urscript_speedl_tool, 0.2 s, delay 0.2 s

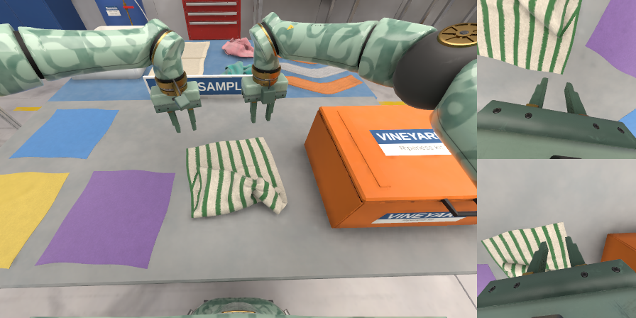R 67 364 449, 0 100 0, 98 0 21, 35. L -151 365 408, 1 100 0, -97 1 -22, 34. Base. Head 0 52. Camera 469, 0 78 62, 100 0 0

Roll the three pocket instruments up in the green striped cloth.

speedl(in_tool([0.003, 0.000, 0.028, 0.00, 0.00, 0.00]), a=5) # right
rq_move(173) # right
speedl(in_tool([-0.003, 0.000, 0.028, 0.00, 0.00, 0.00]), a=5) # left
rq_move(176) # left
set_base([-0.002, 0.000, 0.00])
set_head([0.00, 0.00])
